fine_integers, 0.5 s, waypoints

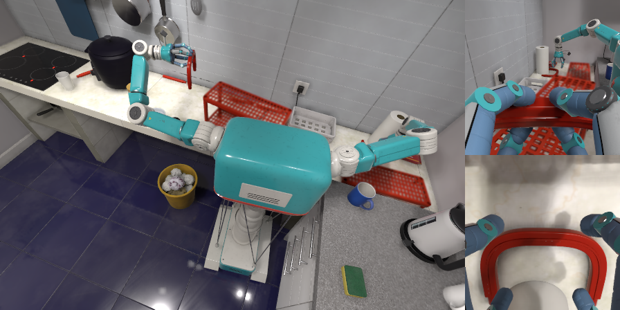R 420 -670 85, 0 0 -100, 77 63 0, 84, tips 0 -49 123, 48 0 123, 0 49 123, -48 0 123. L 357 445 459, 17 -99 -1, -71 -13 69, 25, tips 0 17 122, 17 0 122, 0 -21 122, -20 0 123. Base. Camera -546 103 971, 62 6 -79, 21 -97 9
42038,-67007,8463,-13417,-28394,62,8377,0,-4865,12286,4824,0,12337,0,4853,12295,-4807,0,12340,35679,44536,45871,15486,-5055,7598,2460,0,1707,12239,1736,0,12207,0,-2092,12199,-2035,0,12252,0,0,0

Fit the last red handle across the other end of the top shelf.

42555,-66890,6240,-13583,-28340,26,7253,0,-4232,12286,4324,0,12337,0,4241,12293,-4307,0,12340,35688,44554,45867,15481,-5061,7604,970,-100,-1186,10062,-1716,400,9607,-400,1408,9798,1965,400,9152,-16,0,-1
